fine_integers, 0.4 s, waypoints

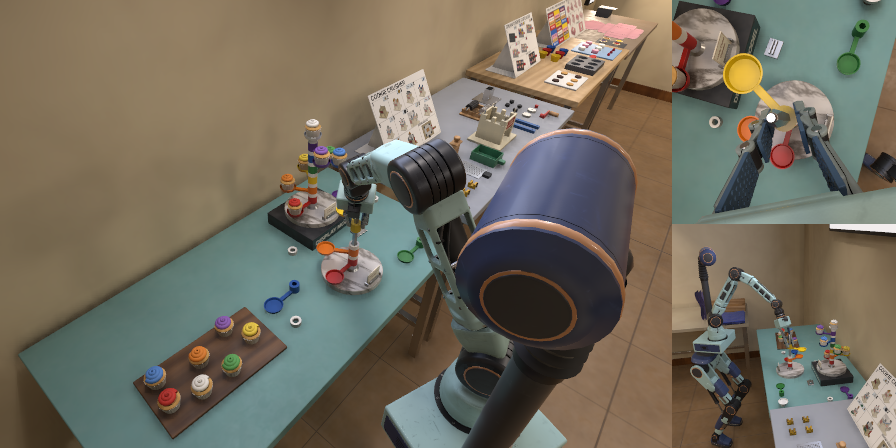R 589 -69 216, 34 -28 -90, -64 -77 0, 28. Base. Camera -186 472 996, 65 -40 -64, -49 -87 4
58932,-6946,21551,27452,-9979,6404,2814,0,0,0

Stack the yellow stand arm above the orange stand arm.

59012,-7004,16515,27464,-9980,6395,130,3,-9,-1
